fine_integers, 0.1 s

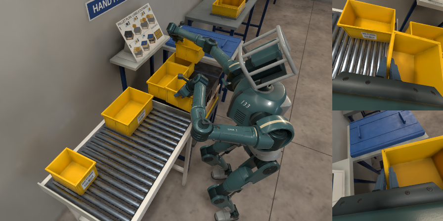R 272 -824 1048, -44 -52 -73, -77 64 1, 9. L 398 -211 1039, 50 -42 -76, -65 -76 0, 9. Base. Camera 587 786 1923, -9 -70 -71, -99 12 1
27155,-82399,104776,10315,-22019,3927,873,39797,-21054,103899,25698,-9430,9559,873,0,0,0

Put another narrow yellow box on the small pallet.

27089,-82325,104887,10345,-21986,3839,74,39716,-21026,104012,25663,-9383,9524,88,-2297,-3401,201
